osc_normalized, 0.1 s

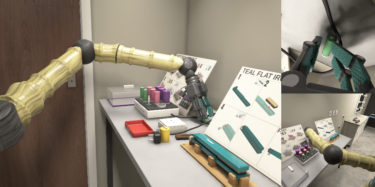R 523 -877 890, -31 -38 -87, 78 -62 -1, 38. Camera -579 -791 1240, 96 18 -23, 18 -98 1

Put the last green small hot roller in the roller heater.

[-0.018, 0.018, 0.010, 0.032, -0.028, -0.002, 0.35]
